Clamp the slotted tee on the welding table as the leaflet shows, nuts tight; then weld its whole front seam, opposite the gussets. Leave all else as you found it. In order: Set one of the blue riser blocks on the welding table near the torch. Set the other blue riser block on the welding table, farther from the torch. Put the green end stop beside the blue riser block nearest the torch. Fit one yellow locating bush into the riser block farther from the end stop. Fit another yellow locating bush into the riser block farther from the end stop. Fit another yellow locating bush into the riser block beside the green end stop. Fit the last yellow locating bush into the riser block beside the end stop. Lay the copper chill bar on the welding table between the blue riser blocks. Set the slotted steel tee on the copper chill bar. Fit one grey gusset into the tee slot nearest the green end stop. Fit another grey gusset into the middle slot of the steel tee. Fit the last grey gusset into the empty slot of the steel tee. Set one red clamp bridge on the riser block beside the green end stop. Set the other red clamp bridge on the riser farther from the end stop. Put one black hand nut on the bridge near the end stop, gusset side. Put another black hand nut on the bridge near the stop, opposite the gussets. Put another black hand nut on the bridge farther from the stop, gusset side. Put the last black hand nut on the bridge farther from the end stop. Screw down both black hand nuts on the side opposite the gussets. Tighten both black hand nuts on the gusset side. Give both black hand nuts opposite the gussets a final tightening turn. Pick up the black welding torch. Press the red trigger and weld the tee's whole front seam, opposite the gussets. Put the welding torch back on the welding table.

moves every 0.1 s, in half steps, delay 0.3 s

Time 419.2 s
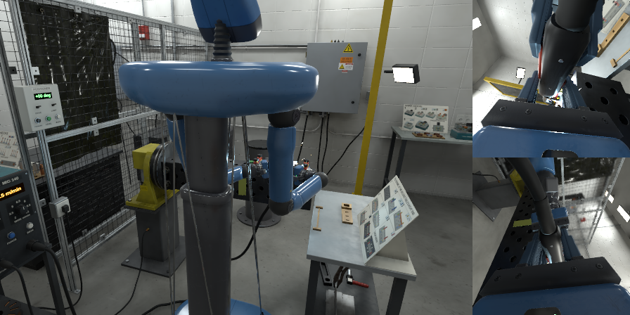C518 R554637599426507567493400502039e542635502 L566636615599492510509600497046e453631551

R501494497
R501494497 L502500496
R501494497
R501494497 L502500496
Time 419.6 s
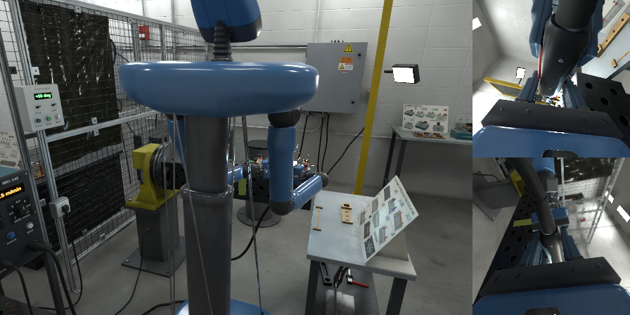C518 R555637599426507567493400502039e542635503 L567636614599492510509600497046e454631551

R501494497
hold
R502492499 L502500499
L503500498
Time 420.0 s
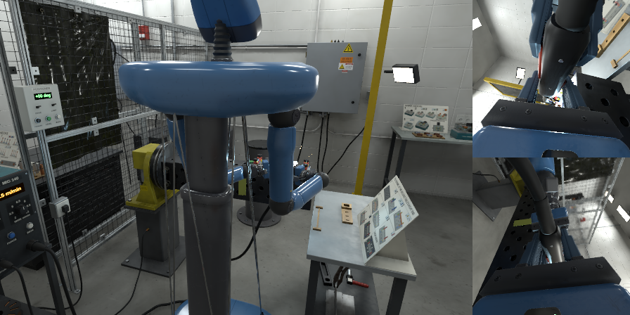C518 R556637598426507567493400502039e543635503 L567636614599492510509600497046e454631551

R501494497
R501494497
R501494497 L501500497
L502500496
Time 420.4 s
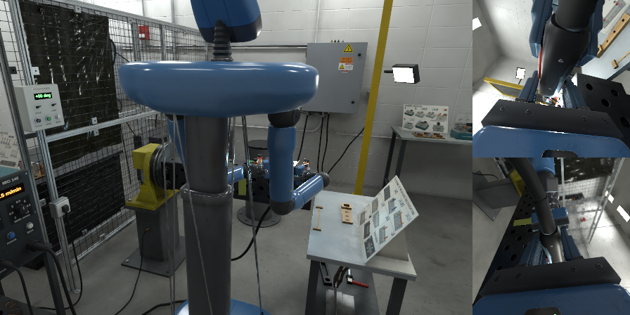C518 R556636598426507567493400502039e543635503 L568636614599492510509600497046e454631551

R501494497
R501494497 L502502496
R501494497
R501494497 L501500497
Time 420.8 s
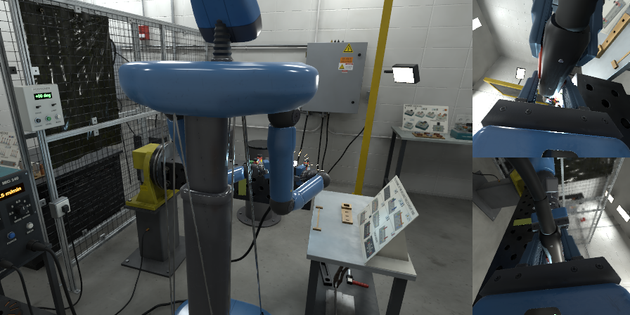C518 R557636598426507567493400502039e543635503 L568636614599492510509600497046e454631551

L501500497
R501492497 L502500496
R501494497
R501494497
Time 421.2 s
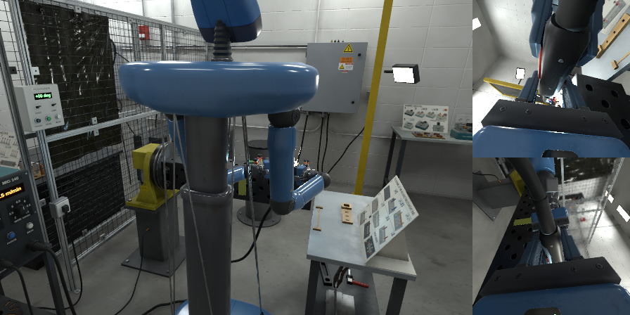C518 R557637598426507567493400502039e543635503 L569636614599492510509600497046e455631551

R501494497 L502500496
hold
R501494497 L502500496
R502494499
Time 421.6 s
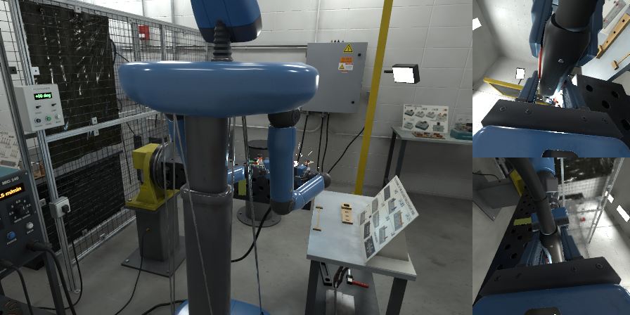C518 R558637598426507567493400502039e543635503 L569636614599492510509600497046e455631551

R502494499 L503500498
hold
R501492497 L502500496
R501492497
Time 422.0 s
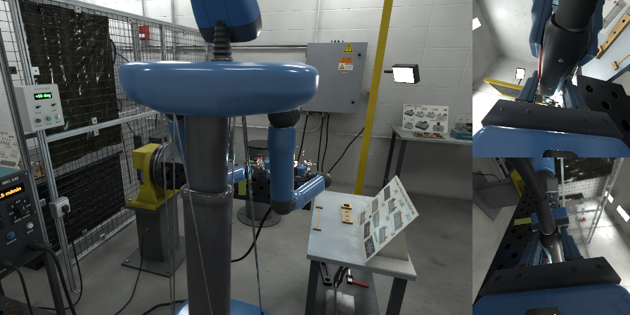C518 R558637598426507567493400502039e544635503 L570636613599492510509600497046e455631551

R501492497 L501500497
R501494497 L501500497
L501500497
R501494497 L502500496
